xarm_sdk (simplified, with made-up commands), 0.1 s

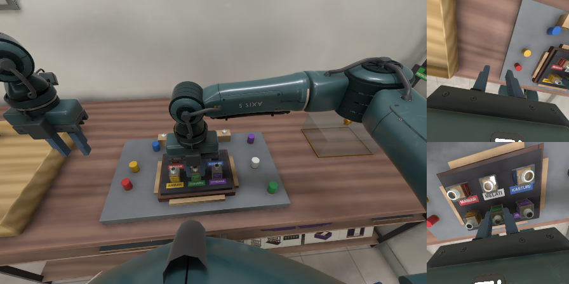R 401 8 79, 0 0 -100, 0 -100 0, 25. L 429 278 161, 1 1 -100, -1 -100 -1, 36. Base. Camera 110 -8 478, 70 -7 -71, -10 -99 0
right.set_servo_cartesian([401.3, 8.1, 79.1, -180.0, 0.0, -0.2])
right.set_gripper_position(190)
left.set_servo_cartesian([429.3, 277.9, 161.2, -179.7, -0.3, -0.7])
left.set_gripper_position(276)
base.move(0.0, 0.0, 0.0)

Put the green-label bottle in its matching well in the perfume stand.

right.set_servo_cartesian([401.3, 8.1, 76.0, -179.9, 0.0, -0.2])
right.set_gripper_position(0)
base.move(0.0, -0.1, 0.0)
